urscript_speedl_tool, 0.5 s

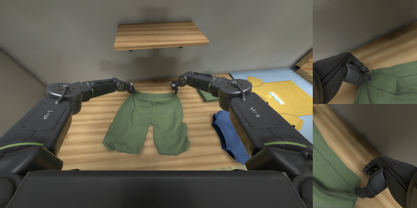R 137 607 545, -5 99 -13, -26 11 96, 46, tips 13 10 104, 17 69 105, 3 69 105, -10 69 102, -23 71 92. L -172 618 543, 39 92 -5, 13 -11 -99, 0, tips 14 -32 105, 18 -42 106, 2 -41 105, -10 -38 102, -23 -40 91. Base. Head 0 55. Camera 642, 0 82 57, 100 0 0

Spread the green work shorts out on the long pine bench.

speedl(in_tool([-0.010, -0.003, -0.046, -0.18, -0.07, -0.52]), a=5) # right
rq_move(109) # right
set_thumb([0.000, 0.000, 0.000]) # right
set_index([0.000, 0.000, 0.000]) # right
set_middle([0.000, 0.000, 0.000]) # right
set_ring([0.000, 0.000, 0.000]) # right
set_little([0.000, 0.000, 0.000]) # right
speedl(in_tool([0.000, 0.000, 0.000, 0.00, 0.00, 0.00]), a=5) # left
rq_move(255) # left
set_thumb([0.000, 0.000, 0.000]) # left
set_index([0.000, 0.000, 0.000]) # left
set_middle([0.000, 0.000, 0.000]) # left
set_ring([0.000, 0.000, 0.000]) # left
set_little([0.000, 0.000, 0.000]) # left
set_base([0.000, 0.000, 0.000])
set_head([0.00, 0.00])
